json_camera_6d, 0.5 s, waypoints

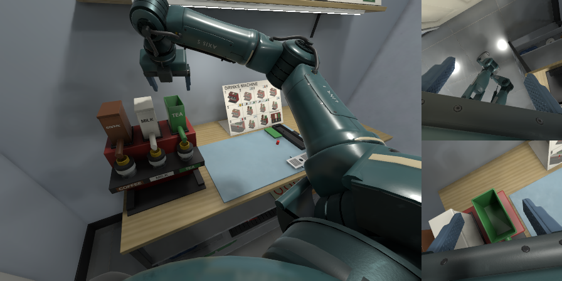R -126 -175 466, -8 26 96, 99 -6 10, 93. L -505 173 69, 1 78 62, 27 -60 75, 110. Base. Head -34 38. Camera 529, 0 -79 -62
{"right": {"position": [-0.126, -0.175, 0.466], "rotation": [-0.080, -0.963, 0.257, 0.994, -0.057, 0.096], "gripper": 0.093}, "left": {"position": [-0.505, 0.173, 0.069], "rotation": [-0.962, -0.164, 0.219, 0.273, -0.598, 0.753], "gripper": 0.110}, "base": [0.000, 0.000, 0.000], "head": [-0.593, 0.663]}

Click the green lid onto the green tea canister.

{"right": {"position": [0.036, -0.174, 0.527], "rotation": [0.323, -0.906, 0.272, 0.930, 0.252, -0.267], "gripper": 0.110}, "left": {"position": [-0.505, 0.173, 0.069], "rotation": [-0.962, -0.165, 0.218, 0.273, -0.598, 0.753], "gripper": 0.110}, "base": [0.000, 0.000, 0.000], "head": [-0.591, 0.662]}
